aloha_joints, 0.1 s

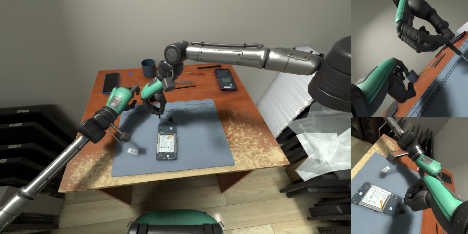R joints 96 18 -99 82 104 -57 -25, 481 64 849, -10 -17 -98, 8 98 -18, 0, tips 16 37 124, 21 50 122, 4 48 119, -9 33 67, -19 34 62. L joints 10 39 -23 106 -14 -4 41, 577 161 824, 73 -24 -63, -54 37 -76, 10, tips 17 -29 107, 18 -65 108, 7 -44 74, -10 -41 65, -21 -40 59. Torso joints 216. Base. Head 0 44. Camera 148 0 1257, 60 0 -80, 0 -100 0
[0.171, 0.673, -0.394, 1.845, -0.240, -0.064, 0.721, 0.11, 0.017, -0.029, 0.107, 0.018, -0.065, 0.108, 0.007, -0.044, 0.074, -0.010, -0.041, 0.065, -0.021, -0.040, 0.059, 1.684, 0.319, -1.727, 1.439, 1.821, -0.997, -0.432, 0.00, 0.016, 0.037, 0.124, 0.021, 0.050, 0.122, 0.004, 0.048, 0.119, -0.009, 0.033, 0.067, -0.019, 0.034, 0.062, 0.216, 0.000, 0.000, 0.000, 0.003, 0.766]

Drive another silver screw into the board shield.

[0.171, 0.674, -0.393, 1.846, -0.240, -0.063, 0.721, 0.11, 0.017, -0.029, 0.107, 0.018, -0.065, 0.108, 0.007, -0.044, 0.074, -0.010, -0.041, 0.065, -0.021, -0.040, 0.059, 1.630, 0.230, -1.651, 1.276, 1.926, -1.204, -0.912, 0.00, 0.016, 0.044, 0.122, 0.020, 0.047, 0.121, 0.005, 0.046, 0.118, -0.009, 0.032, 0.068, -0.019, 0.033, 0.063, 0.216, 0.000, 0.000, 0.000, 0.004, 0.766]
